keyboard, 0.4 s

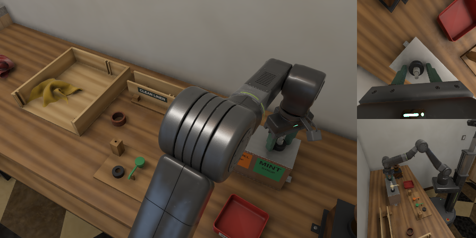R 279 654 466, 0 100 0, -94 0 -35, 52. Camera 805, -1 76 65, 100 1 0

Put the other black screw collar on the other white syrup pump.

> a4 r64 s2 q7 z6
